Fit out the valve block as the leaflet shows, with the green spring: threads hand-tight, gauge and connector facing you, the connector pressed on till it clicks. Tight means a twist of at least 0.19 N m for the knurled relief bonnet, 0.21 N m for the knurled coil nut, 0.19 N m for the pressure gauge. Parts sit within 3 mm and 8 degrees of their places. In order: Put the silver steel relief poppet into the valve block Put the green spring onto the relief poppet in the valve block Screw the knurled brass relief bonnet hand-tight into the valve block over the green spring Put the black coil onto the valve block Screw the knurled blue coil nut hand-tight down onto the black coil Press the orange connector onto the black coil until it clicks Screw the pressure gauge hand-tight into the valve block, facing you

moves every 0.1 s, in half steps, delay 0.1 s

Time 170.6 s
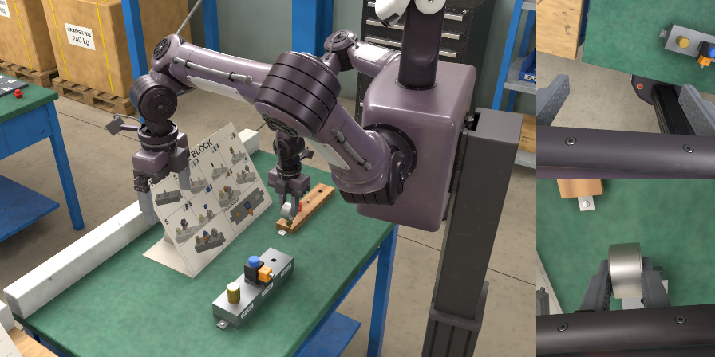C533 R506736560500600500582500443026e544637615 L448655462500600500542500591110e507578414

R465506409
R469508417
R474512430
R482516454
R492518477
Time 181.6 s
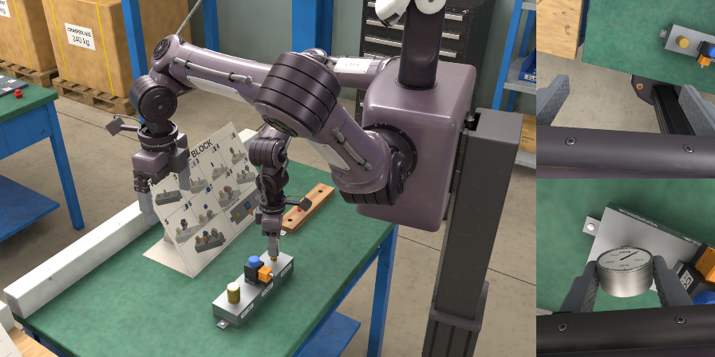C533 R497746538500600500470500405051e527644597 L448655462500600500542500591110e507578414

R501500503502602501500
R501500503500602500500
R501500503500602500500e506518502
R501500503500602500500e497498497
R503500503500600500500
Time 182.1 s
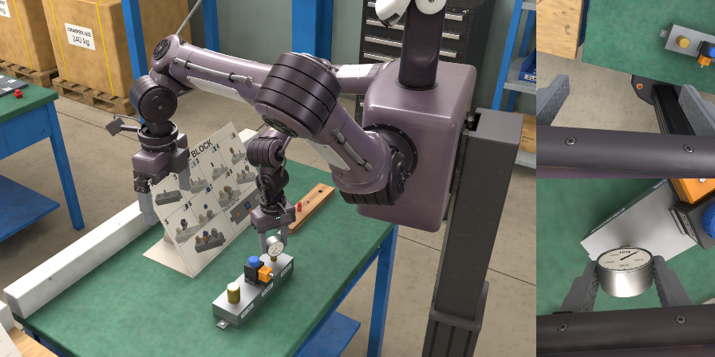C533 R497746538500600499404500473051e529649598 L448655462500600500542500591110e507578414

R503500503500600500500e499500497
R503500503501602498500
R503500503501602498500e497500497
R503500503500602500500e495494496
R504500501500600500500e497498497
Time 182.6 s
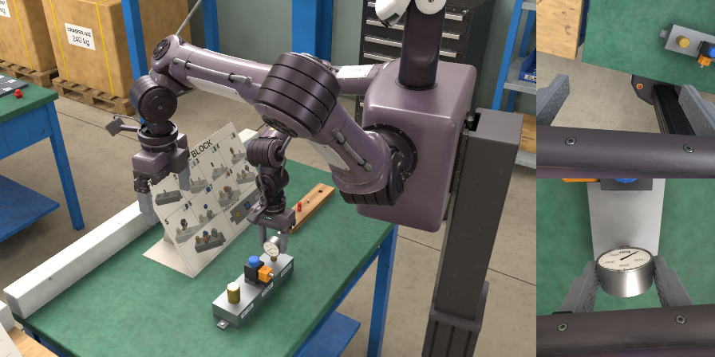C533 R497746538500600500418500557051e530650599 L448655462500600500542500591110e507578414

R504500501501600498500e497500497
R504500501500600500500
R504500501500602500500
R504500501500594500500e506518500
R504500501500558500500
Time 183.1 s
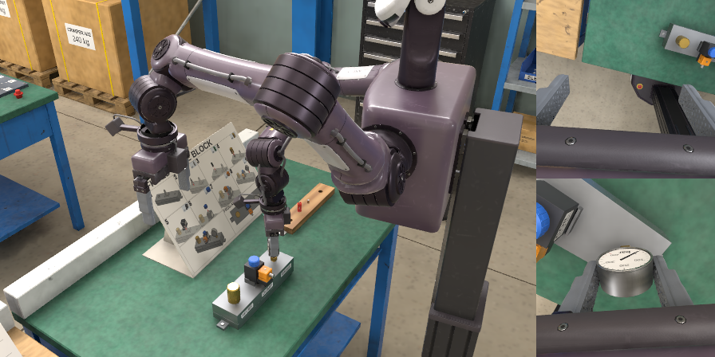C533 R496746538500600500510500599051e531653599 L447655462500600500542500591110e507578414

R504500501500520500500
hold
hold
R504500501500500500516
hold
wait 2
